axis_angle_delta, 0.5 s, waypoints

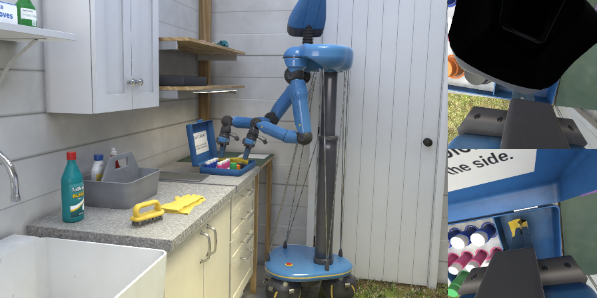R 530 149 70, 14 4 -99, -5 -100 -5, 3. L 373 158 70, 28 2 -96, -6 -100 -4, 2. Base. Camera -272 3079 538, 26 -96 -14, -97 -26 1

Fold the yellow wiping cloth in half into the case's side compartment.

right position: 0.0 -3.0 -2.7; rotation: 0.95 0.30 0.00 3.0; gripper: 0.5
left position: -0.1 -3.0 -2.7; rotation: 0.95 0.28 0.15 3.0; gripper: 0.0
base: 0.0 0.0 0.0
